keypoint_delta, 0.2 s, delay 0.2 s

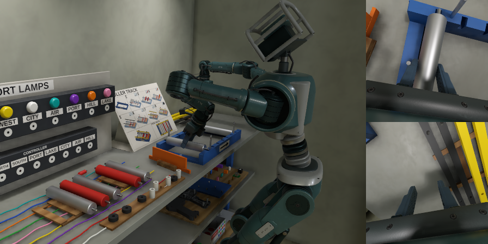R 143 394 1980, 0 100 0, -68 0 73, 44. L 32 489 1391, -37 90 22, 51 0 86, 37. Base. Camera 1365, 1 27 96, 100 -4 0

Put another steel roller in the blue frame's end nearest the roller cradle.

R500500500 L501510500492500488506500511 B500500500
